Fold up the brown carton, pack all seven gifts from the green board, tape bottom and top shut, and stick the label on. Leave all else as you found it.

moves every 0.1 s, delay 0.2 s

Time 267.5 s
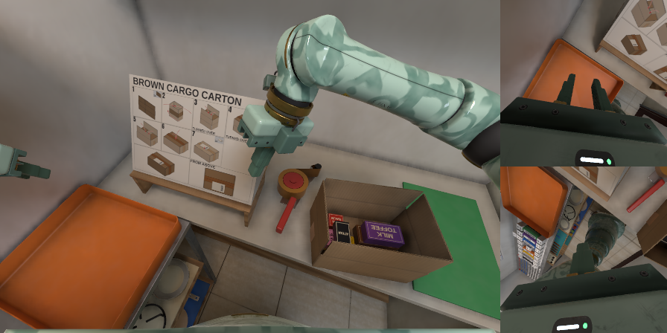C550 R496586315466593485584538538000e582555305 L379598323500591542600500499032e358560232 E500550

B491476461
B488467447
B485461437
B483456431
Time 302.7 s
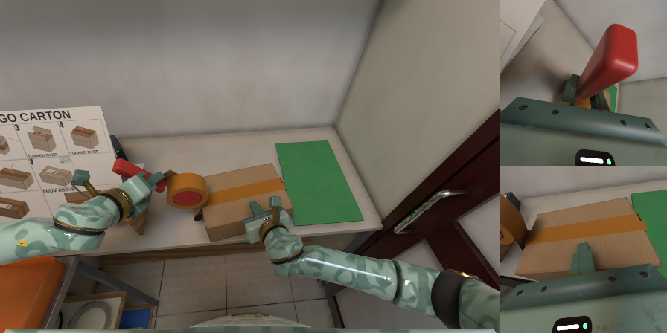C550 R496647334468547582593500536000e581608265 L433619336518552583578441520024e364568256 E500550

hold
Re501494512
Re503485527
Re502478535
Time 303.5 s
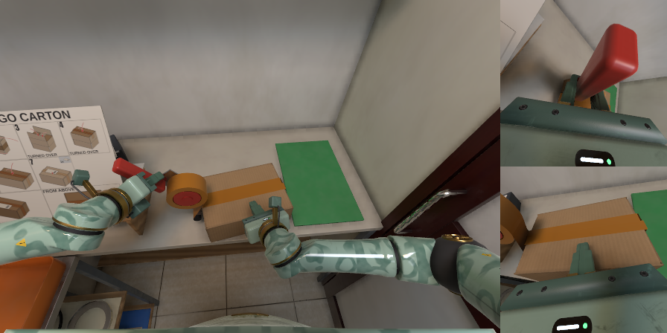C550 R496647334468547582593501536000e582598280 L433619335518552583578441520024e364568256 E500550

Re486472531
R502506500e482470530
Re478470529
Re478473524
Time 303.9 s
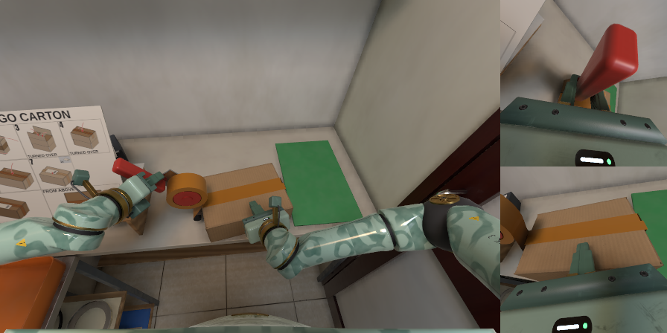C550 R496647334468547582593501536000e577586293 L433619335518552583578441520024e364568256 E500550

R502506500
hold
R503506500
hold
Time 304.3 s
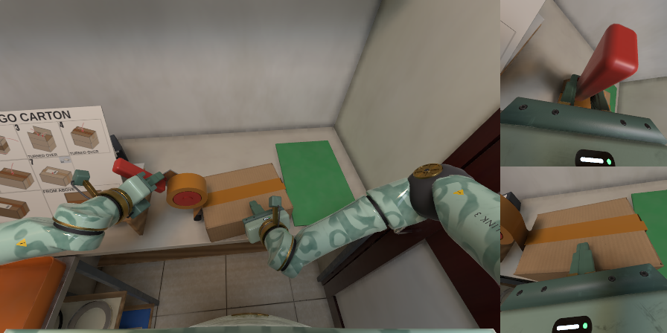C550 R496647334468548582593500536000e572579299 L433619335518553583578441520024e364568256 E500550

hold
R502502498 L494498498501500496500
R504497497 L480497495501500494500
R505492497e504493503 L469496492502500494500
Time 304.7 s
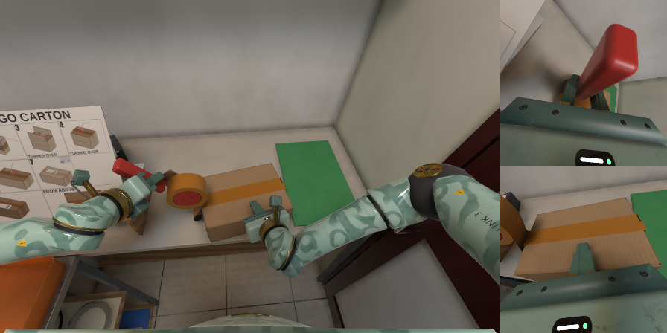C550 R497647333469548582593500536000e572579299 L433619335519552583577440520024e363567255 E500550

R504487497500500500500e505491503 L465496490502500494500
R505486495499501500500 L471490489501500495500
R508485496498502499500 L481478490500499496500
R512485496496503499500 L497473499495497491500
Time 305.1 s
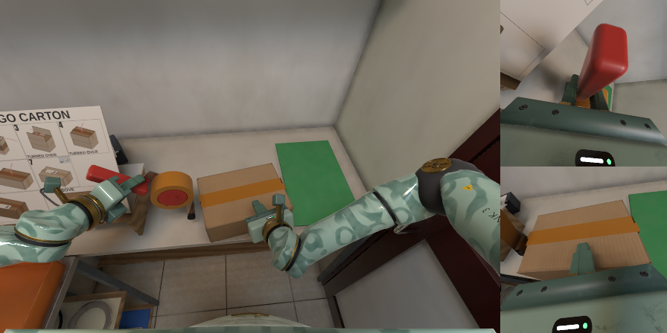C550 R499643332469549581594501535000e575576300 L420617331523549584572434519022e358556245 E500550

R512484495496503499500 L513476513488493483500
R511482494494504499500 L523480525483490477500
R510480493491506498500 L528481530480489473500
R510478491488508498500e507485504 L529483531479489472500
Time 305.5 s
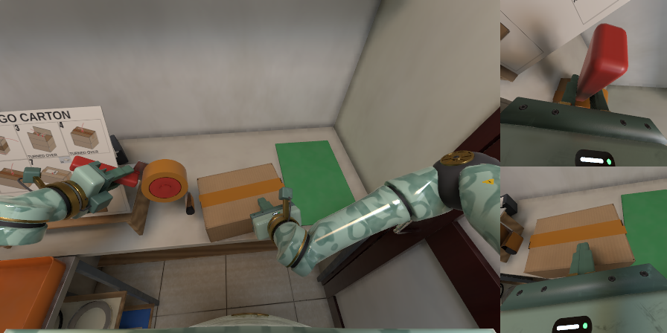C550 R502637330473554580595501532000e579573300 L421609334526555579560426532022e357551244 E500550

R509477489487509498500e504484505 L529486531478488472500
R504476489488508497500 L530491531477487473500
R497477489488508497500 L530497531477487474500
R491478488488508498500 L531506532476486476500
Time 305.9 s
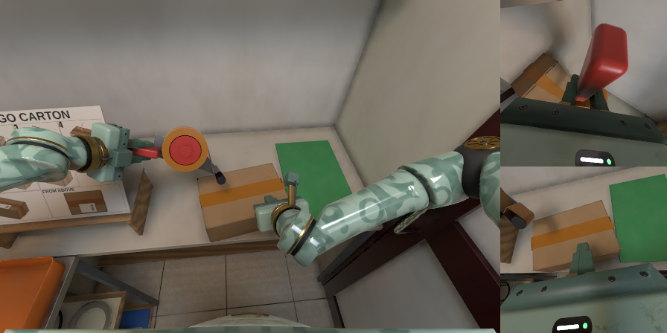C550 R506627325484569571598503520000e582566302 L434603349538567564518427566022e363559263 E500550

R489478487489508498500 L530514532475485477500
R487479488490507498500 L530522532474484479500
R484481489490507498500 L530528533473484480500
R481483489491506498500 L530531534472484481500
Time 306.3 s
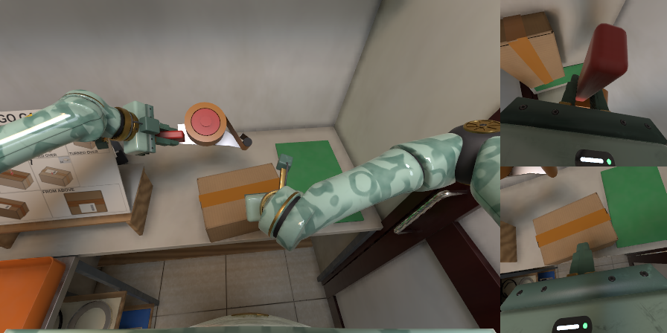C550 R502618320493580560600503509000e575561305 L447608363548574547481456588022e376565280 E500550

R480484489491506498500 L530532534473484481500
R485487491493504498500 L523523524480488486500
R493493495497502499500 L511511510491494493500
L501501501
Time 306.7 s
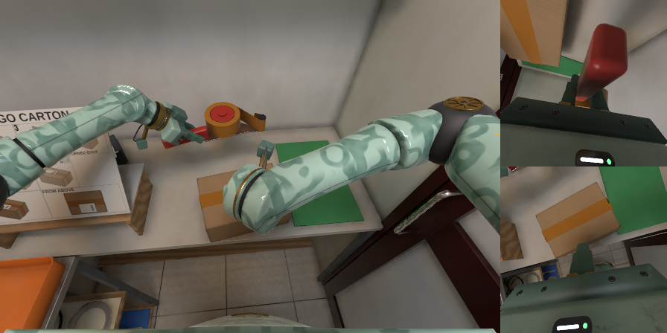C550 R494611316500587550600500500000e564554309 L459621376558576529457499590022e396571295 E500550

R500500498
hold
hold
hold
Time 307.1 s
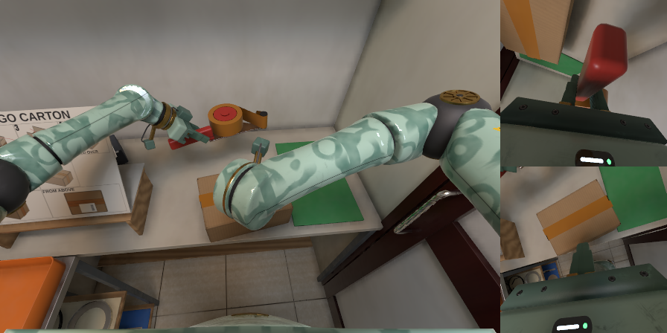C550 R494611316500587550600500500000e563554309 L460621376558576529455501589022e397571296 E500550

L499499498
L498499497
hold
hold
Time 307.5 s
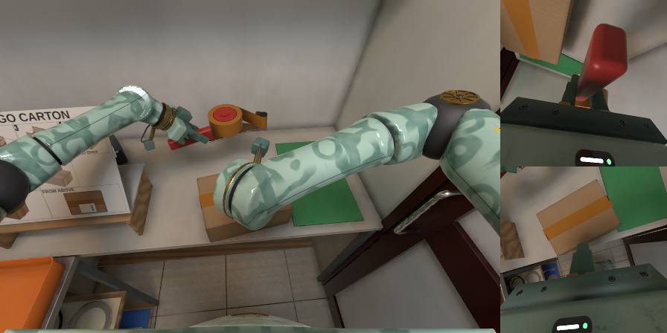C550 R494611316500587550600500500000e563554309 L459622376558576529455501589022e396571295 E500550

hold
B501499499
B505497498
L501498500 B510493496
L501499501501500499500 B516488494
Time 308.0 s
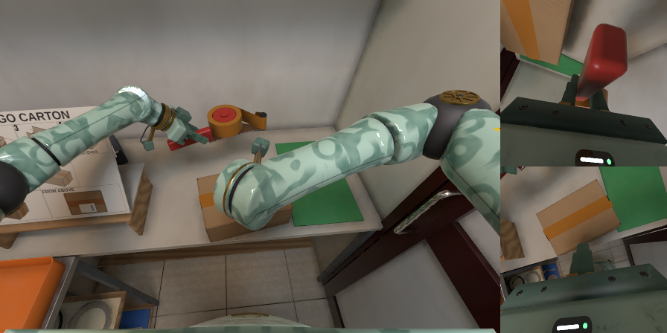C550 R494611316500587550600500500000e563554310 L459622376558576529455501589022e397571296 E500550

B520485492
B522484491
B523483490
B523483490
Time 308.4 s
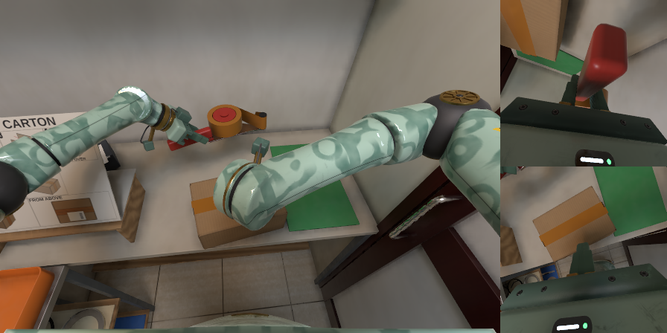C550 R494611316500587550600500500000e564554310 L459622376558576529455500589022e397571296 E500550

B520485491
B516488493
B511492496
B506496498
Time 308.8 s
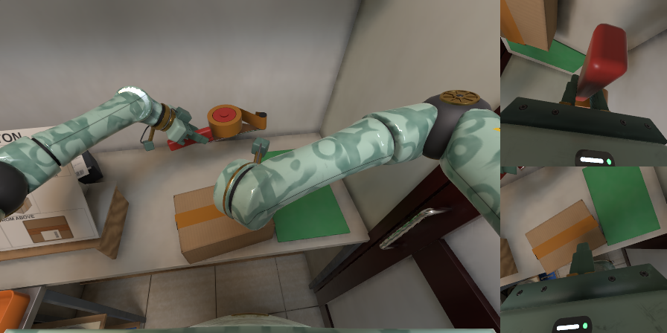C550 R494611316500587549600500500000e563554309 L459622376558576529455500589022e397571295 E500550

L499497498
hold
hold
hold
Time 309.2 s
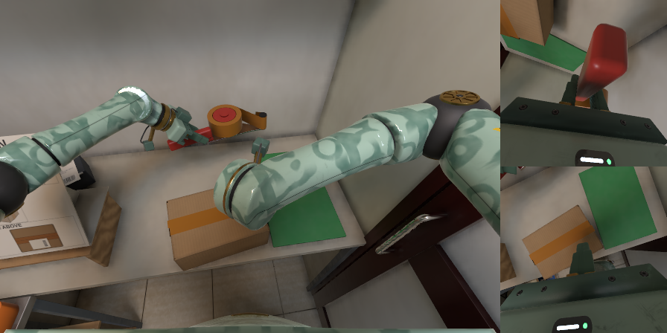C550 R494611316500587550600500500000e563554309 L459622376558576529455500589022e396571295 E500550

hold
hold
hold
R500501499e499497501 L500500499
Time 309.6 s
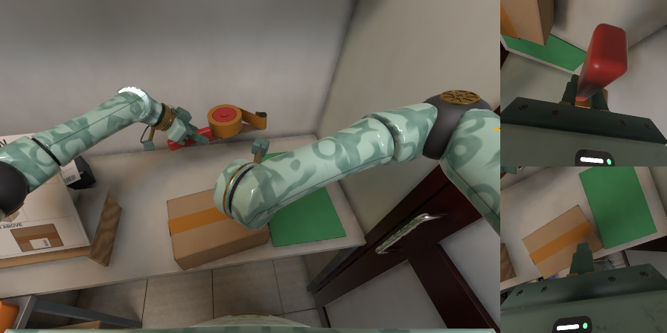C550 R494611316500587550600500500000e563554309 L459622376558576529455500589022e396571295 E500550

R500507499e497492503 L500506499e502515498
R500515500e494491505 L500515499e504528497
R500523500e492495506 L500523499e505535497
R500523500e493500505 L500522500e503533498
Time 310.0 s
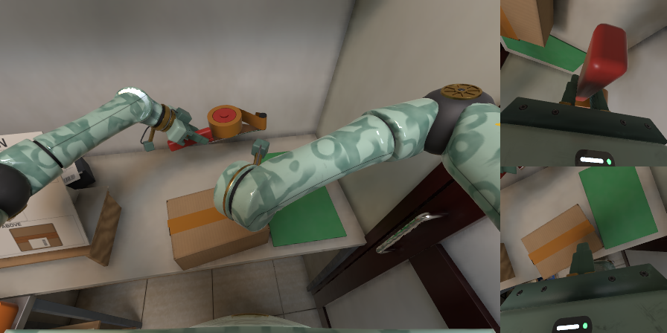C550 R494612316500587550600500500000e562551309 L459623376558576529455500590022e397572295 E500550

R501519499e494502504 L500517500e501528499
R501516499e494502504 L500514499e500525500
R500515499e494501504 L500514499e500524500
R500515499e492499503 L500514499e500524500
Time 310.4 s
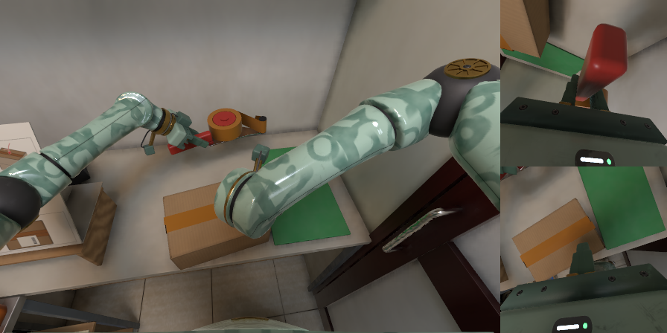C550 R494613314500587550600500500000e558542310 L459624374558576529455500590022e398579292 E500550

R500513499e491495503 L500511499e499523500
Re492489501 Le498518500
hold
hold
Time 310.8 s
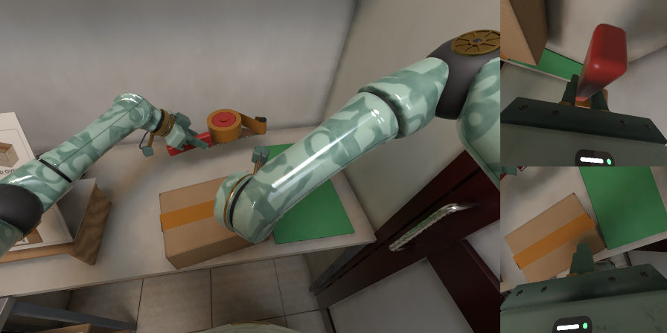C550 R494612312500587550600500500000e556535309 L459623372558576529455500590022e398580290 E500550

hold
hold
hold
Le505510498
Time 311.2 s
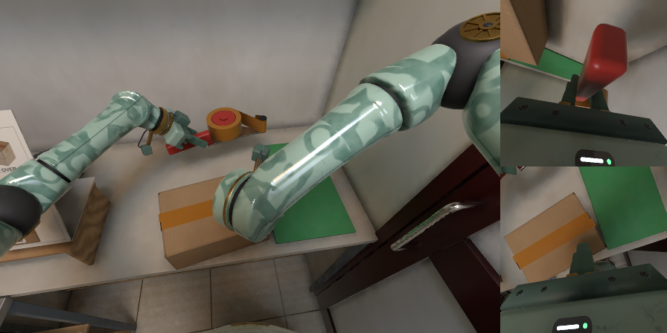C550 R494611312500587550600500500000e555532309 L459622372558576529455500590022e398581290 E500550

Le513518496
L501498499e517521495
L500497500e523524494
Le524523494
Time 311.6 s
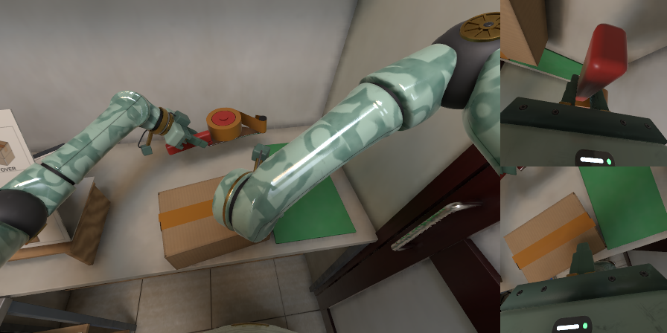C550 R494611312500587550600500500000e555532309 L459622372558576529456500590022e399583289 E500550

Le522518496
L500499499e520515497
L500499499e513509498
Le504504499
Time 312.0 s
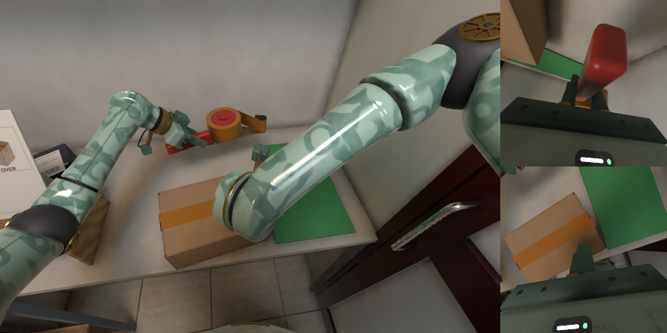C550 R494611312500587550600500500000e555532309 L459622372558576528456501590022e411593287 E500550

hold
hold
hold
L491515500501500500500
L480533500500501501500
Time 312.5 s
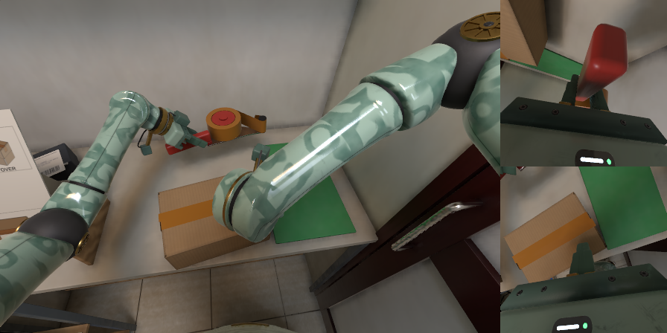C550 R494611312500587550600500500000e555532309 L459622372558576529456500590022e412593287 E500550

L474542500500501501500
L475540501500501501500
L476536501500501501500
R501499499 L475531501501501501500
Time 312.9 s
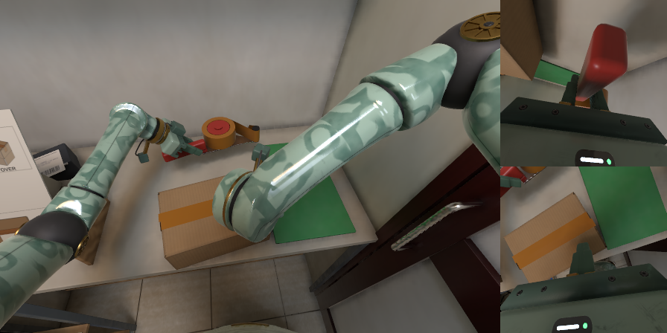C550 R494611312500587550600500500000e555532309 L451635372558577527457500590022e412595285 E500550

L474526501
L476523501
L483521501
L491518500
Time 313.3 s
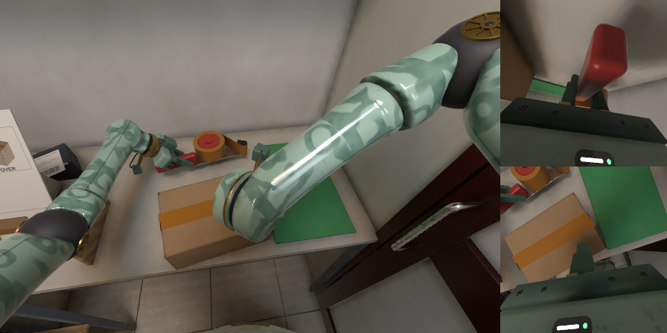C550 R494611312500587550600500500000e555532309 L441649373557578526458500591022e412592288 E500550

L496511500
hold
hold
hold
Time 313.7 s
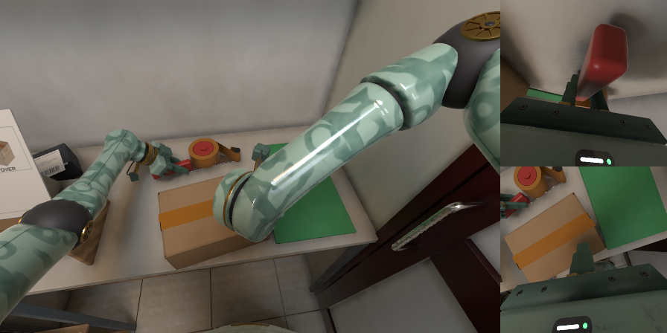C550 R494611312500587550600500500000e555532309 L437655373557578526458500591022e414590290 E500550

hold
L500498499500500500500
L501497499
hold
hold
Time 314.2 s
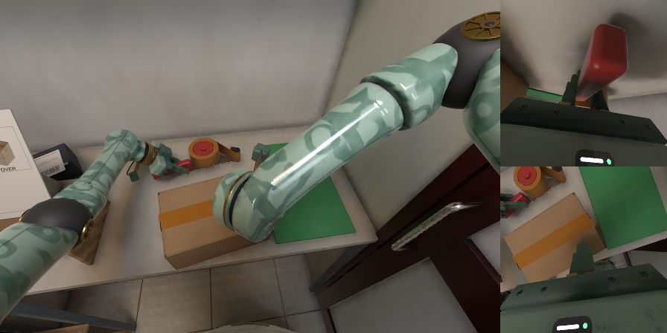C550 R494611312500587550600500500000e555532309 L437655373556579526458500591022e414590290 E500550

hold
L500500499
L500502499
L500503499501500500500
L499504500
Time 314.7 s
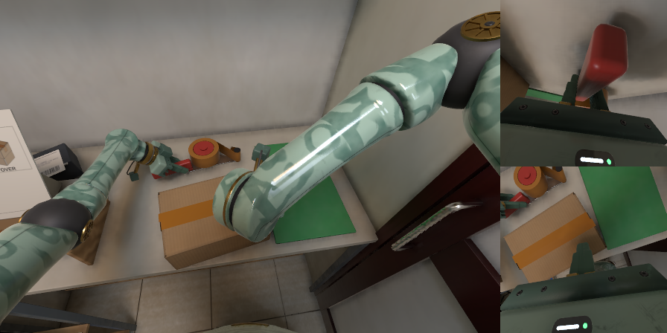C550 R494611312500587550600500500000e555532309 L437655373557578526458500591022e414590290 E500550

L500498499500500500500
L500498500500500501500
L500498500
hold
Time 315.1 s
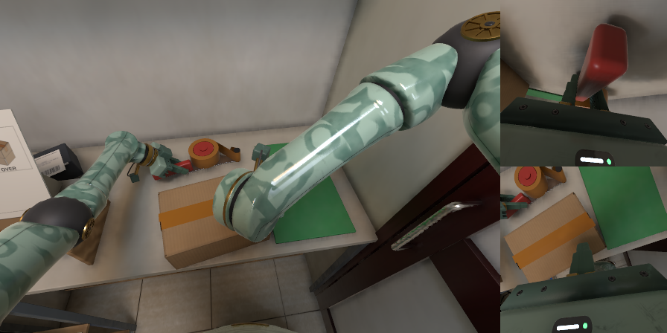C550 R494611312500587550600500500000e555532309 L437656373557578526458500591022e414590290 E500550

hold
hold
L500500501500500501510
L500500501500500501506
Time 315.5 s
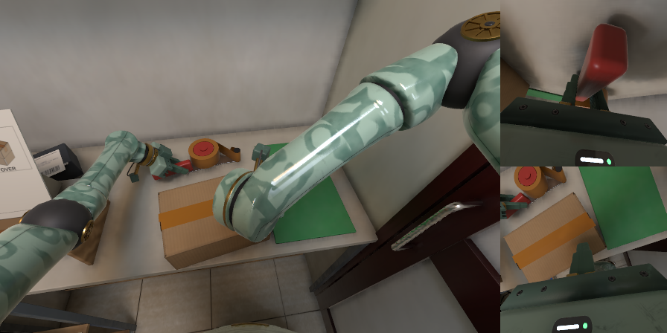C550 R494611312500587550600500500000e555532309 L437656373557578526458500591022e414591290 E500550

hold
L500500499500500501500
L500500499500500501527
hold
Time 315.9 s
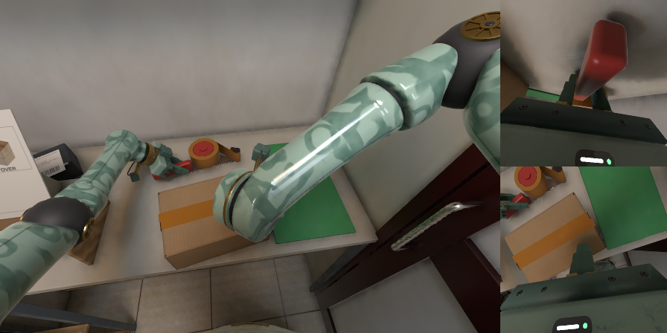C550 R494611312500587550600500500000e555532309 L437656373556578526458500591028e414590291 E500550

hold
L500499500
L500497500
L501485500
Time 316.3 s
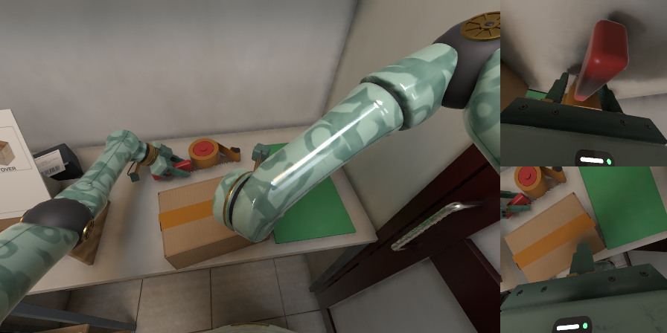C550 R494611312500587550600500500000e555532309 L437656373556579526458500591055e414590290 E500550

L503471499
L507461497499499500500
L512456494497498501500
L516453489494497502500
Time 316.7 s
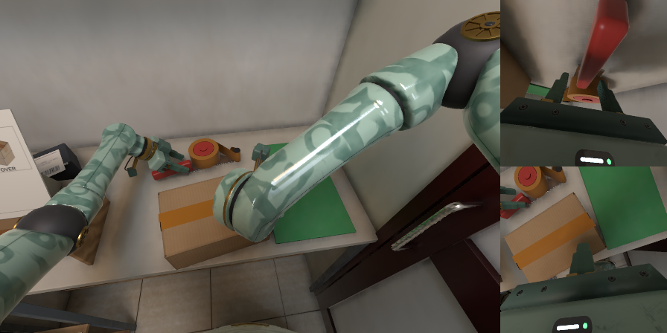C550 R494611312500587550600500500000e555532309 L438646373555579526457500590055e410593287 E500550

L518454482492495503500
L510461469490491504500
L501471454487488506500
L493480443485487508500
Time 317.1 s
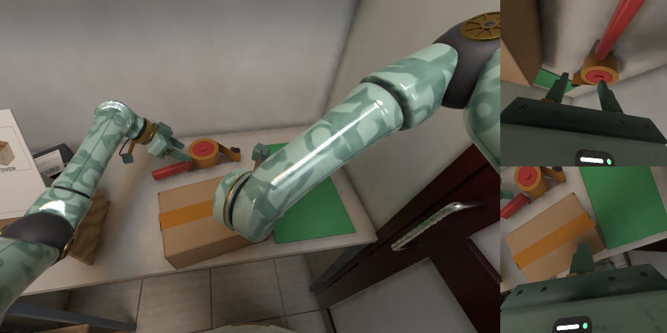C550 R494611312500587549600500500000e555532309 L444629368551583523452505587055e406593284 E500550

L488485439485486508500
L486488437484486508500
L484488437484486509500
L479487438484485510500
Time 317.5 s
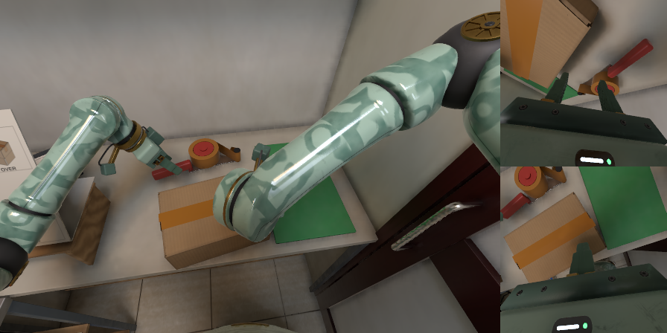C550 R494611312500587550600500500000e555532309 L440620341535593514432514571055e388591273 E500550

L475487442485484510500e463469481
L469486444486484510500e465465479
L464486447487484511500e466461477
L458485449488483512500e468456474
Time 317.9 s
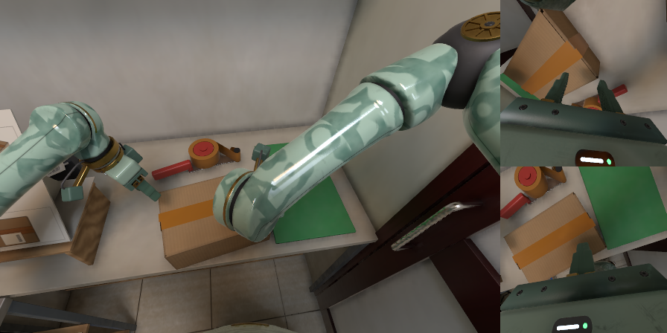C550 R494611312500587550600500500000e555532309 L430615317519598502415515551055e372579264 E500550

L455485451488483513500
L453484452488483513500
L455484455489484512500
L470489470493489509500
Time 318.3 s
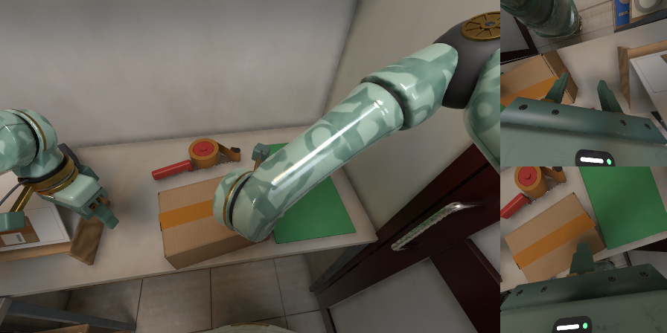C550 R494611312500587550600500500000e555532309 L414610299504600491405506530055e362565255 E500550

L488495488
hold
hold
hold
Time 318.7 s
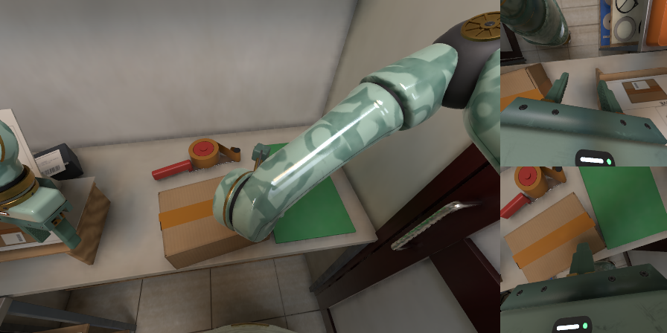C550 R494611312500587550600500500000e555532309 L404606289495599484402498518055e357551246 E500550

hold
L499500499
hold
hold
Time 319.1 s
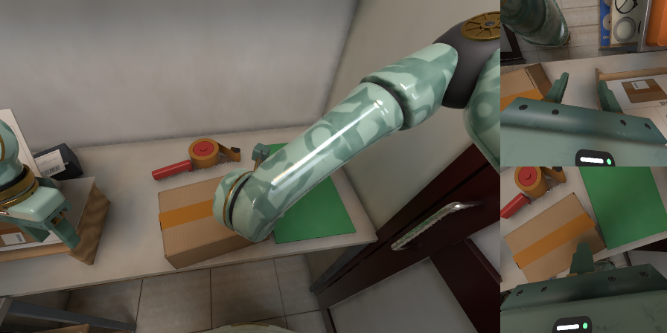C550 R494611312500587550600500500000e555532309 L404606289495598483402498518055e357551246 E500550

L500500500
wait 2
B501501502
B504505509
B509510519
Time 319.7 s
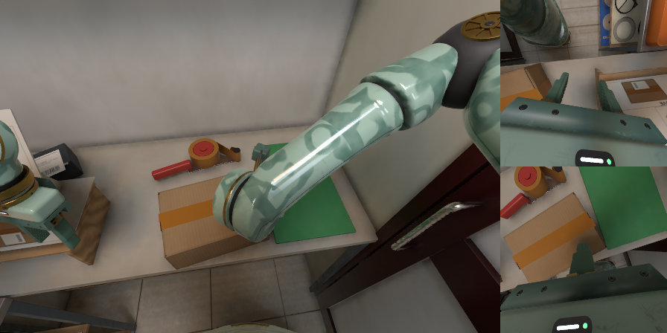C550 R494611312500587550600500500000e555532309 L404606289495598483402498518055e357551246 E500550

B514516530
B518522540
B522527548
B524530554
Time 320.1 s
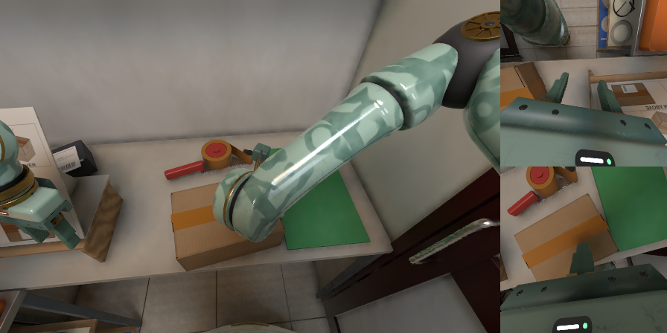C550 R494611312500587550600500500000e557532307 L404606289495598483402498518055e358551247 E500550

B527532559
B528534562
B528535562
B527534561
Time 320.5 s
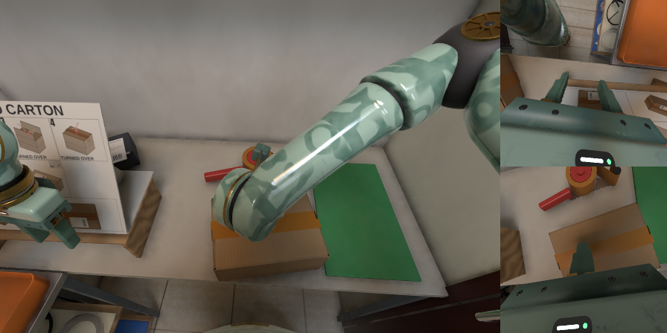C550 R494611312500587550600500500000e555532309 L404606289495598483402498518055e357551246 E500550

B525532558
B523528552
B520524545
B517519536
